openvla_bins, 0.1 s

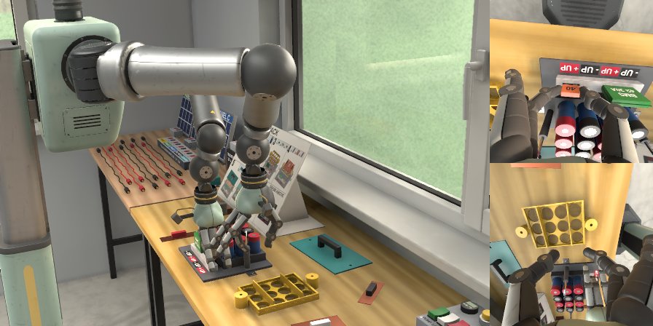R 29 189 1462, 5 95 30, -92 15 -35, 37, tips 0 -28 145, 23 102 129, 0 27 147, -23 102 129. L -93 236 1636, 4 96 29, -38 -25 89, 22, tips 0 19 144, 23 -85 143, 0 -20 146, -23 -79 145. Base. Camera 754, -4 -95 -29

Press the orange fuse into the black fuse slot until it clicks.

128 128 128 128 128 128 75 128 128 128 128 128 128 128 128 128 128 128 128 128 129 129 128 128 128 14 128 128 128 128 128 128 128 128 128 128 128 128 128 128 128
